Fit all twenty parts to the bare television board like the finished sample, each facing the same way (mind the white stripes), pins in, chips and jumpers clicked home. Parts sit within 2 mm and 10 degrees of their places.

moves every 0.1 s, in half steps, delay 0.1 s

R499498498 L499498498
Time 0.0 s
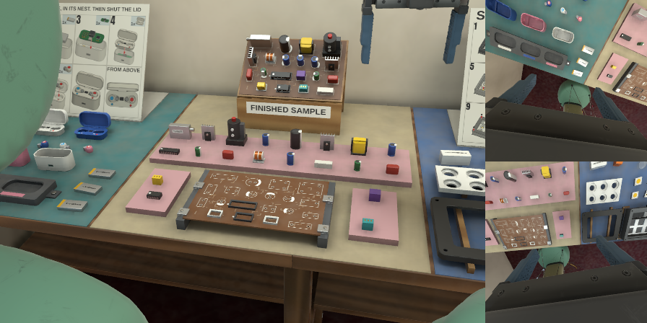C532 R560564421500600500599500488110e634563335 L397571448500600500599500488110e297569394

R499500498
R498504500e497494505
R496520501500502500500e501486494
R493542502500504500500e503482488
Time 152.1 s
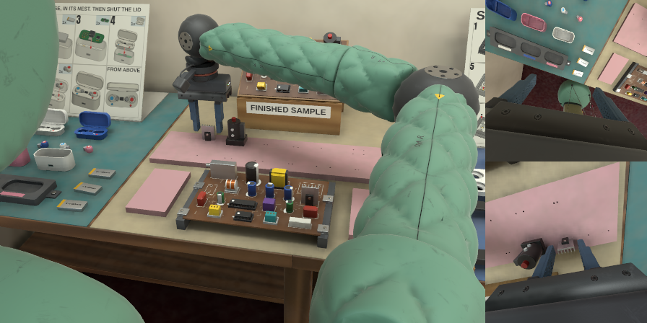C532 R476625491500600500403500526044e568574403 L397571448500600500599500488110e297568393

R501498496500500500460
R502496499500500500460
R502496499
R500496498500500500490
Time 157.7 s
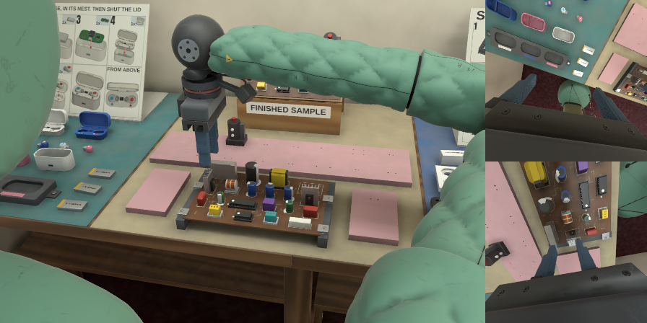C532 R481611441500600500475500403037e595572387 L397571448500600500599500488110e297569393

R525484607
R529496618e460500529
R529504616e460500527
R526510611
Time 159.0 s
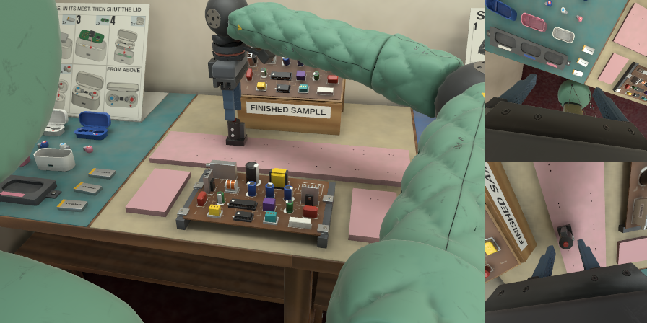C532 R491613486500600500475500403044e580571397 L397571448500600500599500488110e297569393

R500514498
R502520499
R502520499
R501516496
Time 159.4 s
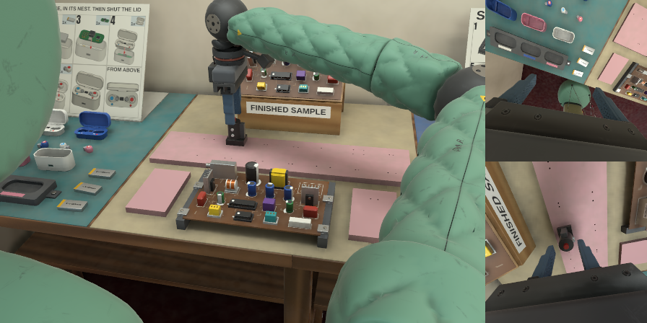C532 R491616486500600500475500403044e580573397 L397571448500600500599500488110e297569393

R501508496
R500502498
hold
R502498499500500500460
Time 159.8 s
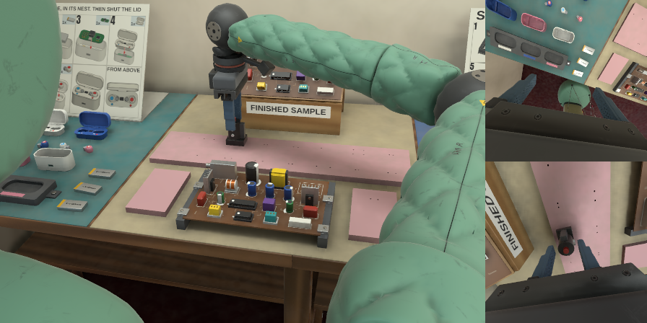C532 R491619486500600500475500403044e580574397 L397571448500600500599500488110e297569393

R503498497500500500460
R503496497500500500462
hold
R500496498
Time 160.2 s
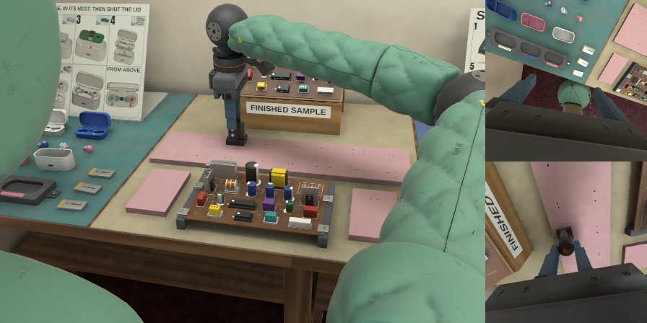C532 R491620486500600500475500403029e580574397 L397571448500600500599500488110e297569393

hold
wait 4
R502488499
R503478495
R511464482
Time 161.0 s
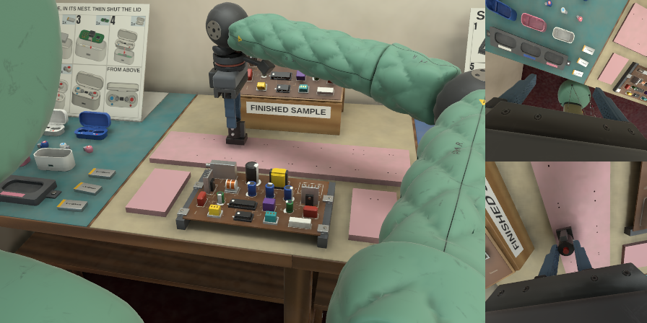C532 R491618486500600500475500403029e580574397 L397571448500600500599500488110e297569393

R523456464
R539450440
R556450415
R568454397
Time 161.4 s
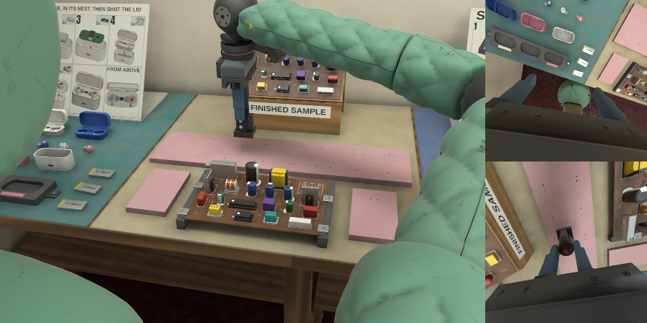C532 R497609477500600501475501403029e588570392 L397571448500600500599500488110e297569393

R576462383
R576478383
R576490381
R570502389e574508417
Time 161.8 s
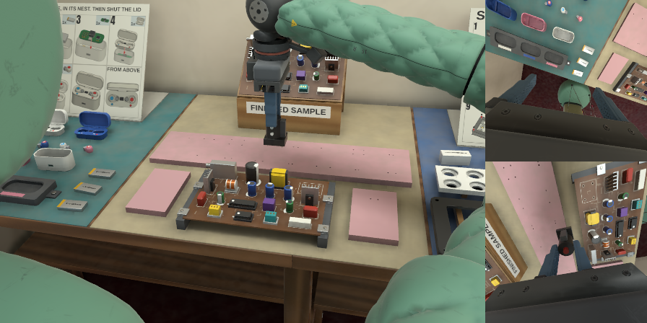C532 R514603452500600501475501403029e607569375 L397571448500600500599500488110e297569393

R560508407
R546524431
R530542454
R513542479
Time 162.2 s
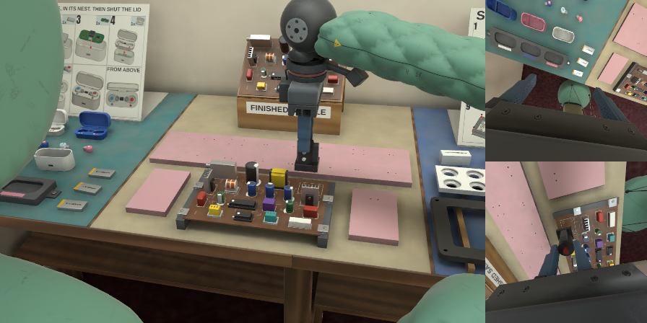C532 R525607434500600501475501403029e622571357 L397570448500600500599500488110e297569393

R504532493
R501516496
hold
hold
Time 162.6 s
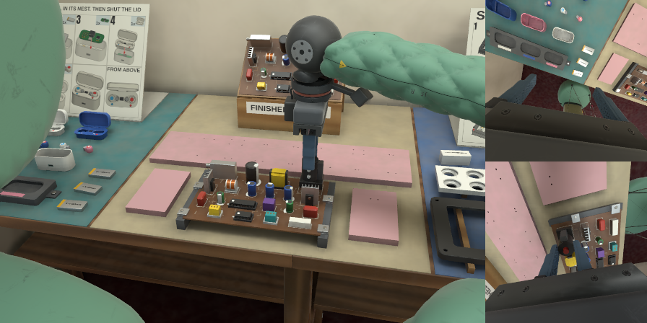C532 R527614432500600500475500403029e624574354 L397571448500600500599500488110e297569393

hold
hold
hold
R498498500
hold
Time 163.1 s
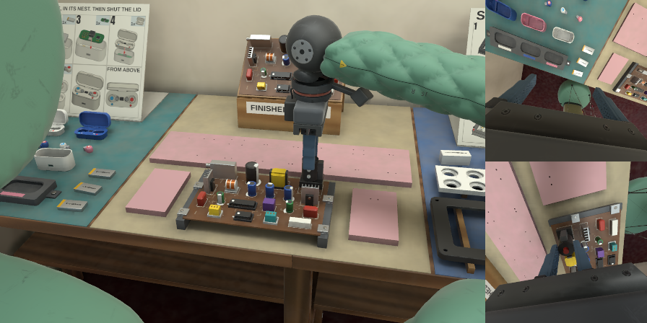C532 R526614432500600500475500403029e624574354 L397571448500600500599500488110e297569393

R498496500
hold
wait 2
R501498496
R501502496
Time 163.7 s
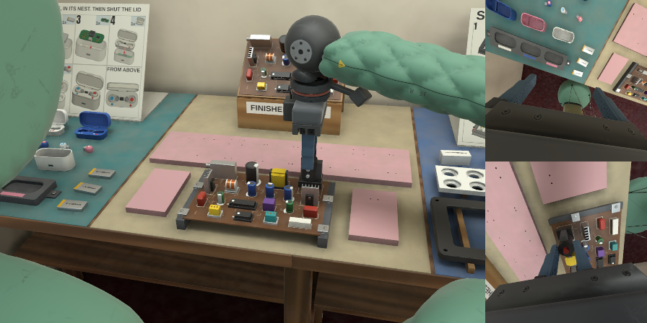C532 R526614432500600500475500403029e624574355 L397571448500600500599500488110e297569393

R500506498
R499508498
R499508498
R500506498
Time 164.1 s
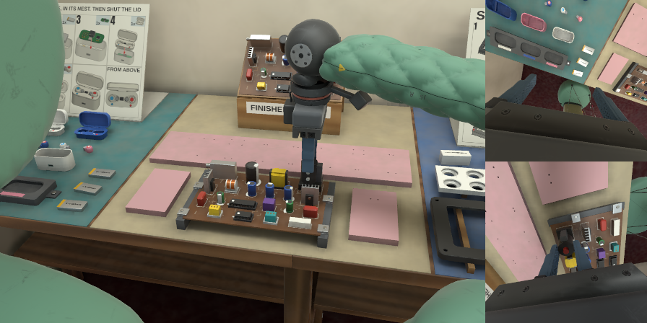C532 R526615432500600500475500403029e624575354 L397571448500600500599500488110e297569393

hold
hold
R500498498500500500514
R500498498500498500508
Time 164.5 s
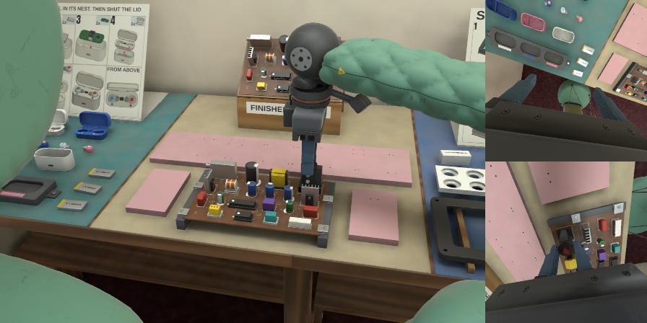C532 R526616432500600500475500403029e624576354 L397571448500600500599500488110e297569393

hold
hold
hold
hold
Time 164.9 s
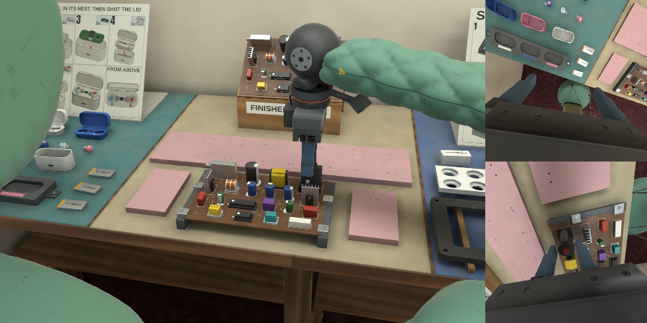C532 R526617432500600500476500403037e624576354 L397571448500600500599500488110e297569393

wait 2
R500482498e495492505 Le505496505
R499462498e496482507
R495438497
R489422495500500500540
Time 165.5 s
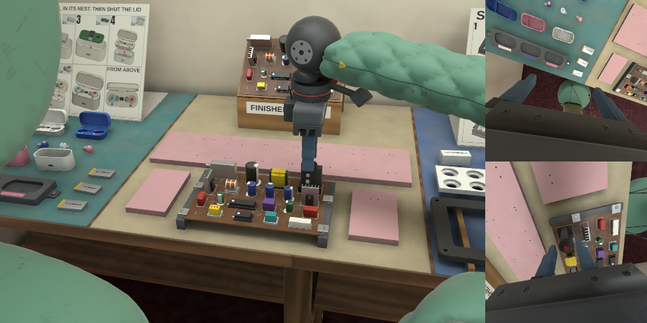C532 R526613432500600500476500403037e624573354 L397570448500600500599500488110e297568393

R472408495500500500540
R450408492500500500540
R431422489500500500540e456458553
R420438489500500500540e451466558
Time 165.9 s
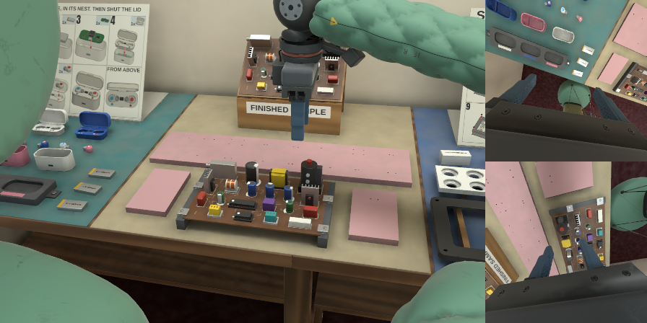C532 R520594431500600500476500403062e620566360 L397571448500600500599500488110e297568393

R416462488500500500530e448480559
R419488486
R429502487
R445504491
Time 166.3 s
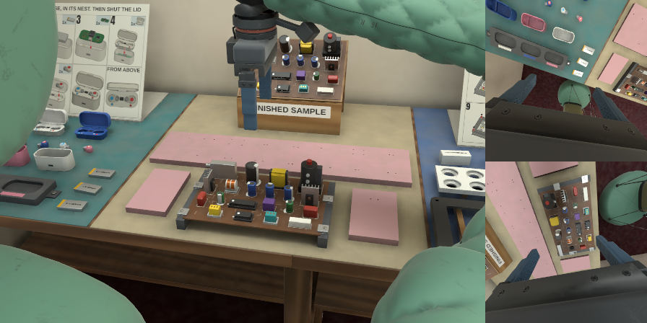C532 R501586429500600500476500403110e610559371 L397571448500600500599500488110e297568393

R467504492
R487502495
R497500495
hold
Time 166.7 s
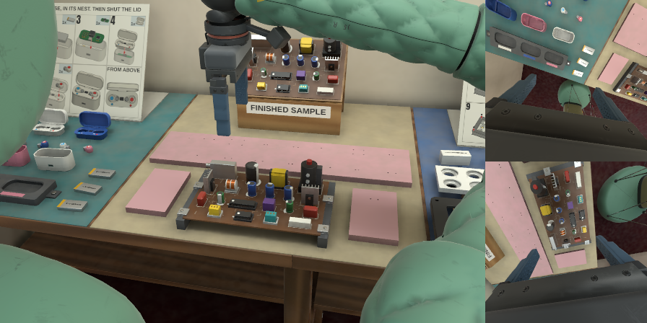C532 R493587428500600500476500403110e605559377 L397571448500600500599500488110e297568393

hold
hold
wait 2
R505496497
hold
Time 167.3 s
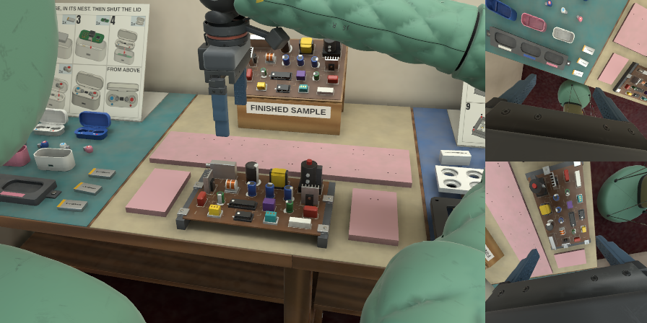C532 R493588428500600500476500403110e605559377 L397571448500600500599500488110e297568393

hold
hold
hold
hold
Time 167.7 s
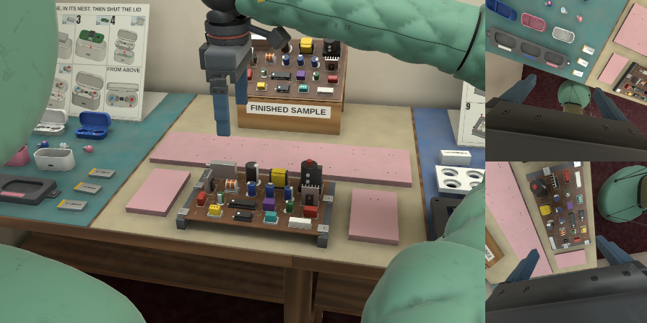C532 R493587428500600500476500403110e605559376 L397571448500600500599500488110e297568393

hold
hold
hold
hold
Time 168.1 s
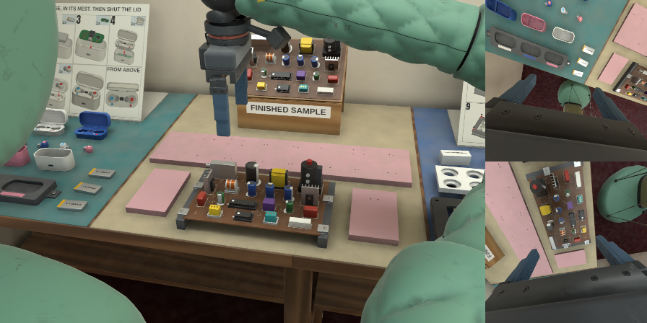C532 R493587428500600500476500403110e605559376 L397571448500600500599500488110e297568393

hold
hold
hold
hold
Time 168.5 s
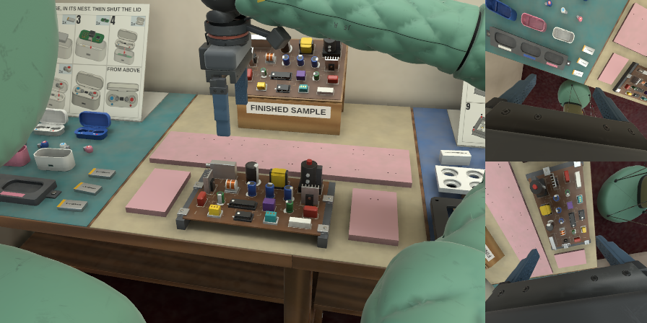C532 R493587428500600500476500403110e605559376 L397571448500600500599500488110e297568393

done
